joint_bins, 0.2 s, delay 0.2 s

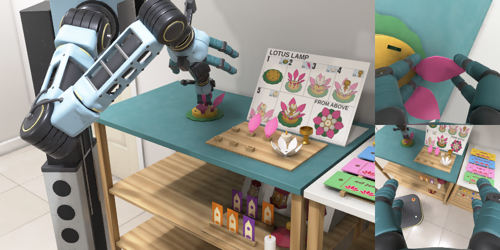R joints -13 56 46 127 -59 94 -133, 344 -273 459, 25 78 -57, 96 -27 5, 112, tips 19 -66 131, 19 66 131, -19 66 131, -19 -66 131. L joints -13 84 -42 96 21 -61 -43, 267 631 64, 5 68 -73, 7 73 68, 47, tips 18 31 131, 19 -32 131, -19 -31 131, -19 31 131. Torso joints 837. Base. Camera 436 -1296 739, -12 91 -38, 99 11 -6

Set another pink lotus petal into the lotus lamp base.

128 128 128 128 128 128 128 255 128 128 128 128 128 128 128 128 128 128 128 128 128 128 128 128 128 128 128 103 128 130 128 128 125 128 128 124 129 128 131 129 128 128 128 128
